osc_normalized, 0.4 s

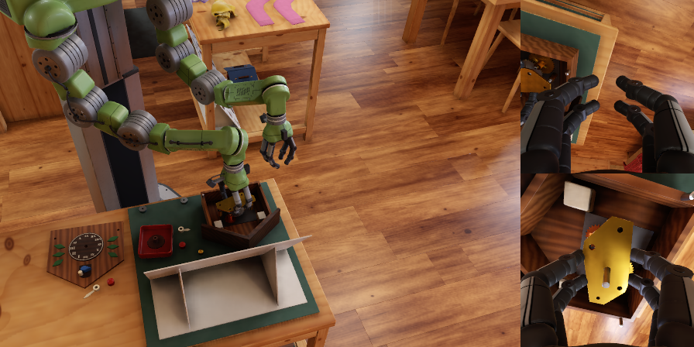R 555 17 73, 5 -1 -100, -96 26 -5, 51, tips 19 -33 147, 18 34 146, -18 33 146, -18 -34 146. L 575 199 143, 19 -6 -98, 28 96 0, 20, tips 18 18 147, 18 -18 147, -18 -18 147, -18 18 146. Base. Camera 1287 -716 1277, -45 53 -72, 74 68 3

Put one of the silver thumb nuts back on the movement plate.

[-0.002, 0.007, 0.000, -0.041, 0.019, 0.014, 0.43, 0.000, 0.000, 0.000, 0.000, 0.000, 0.000, 0.000, 0.000, 0.000, 0.000, 0.000, 0.000, 0.000, 0.000, 0.000, 0.000, 0.000, 0.000, 0.67, 0.000, 0.000, 0.000, 0.000, 0.000, 0.000, 0.000, 0.000, 0.000, 0.000, 0.000, 0.000, 0.000, 0.000, 0.000]
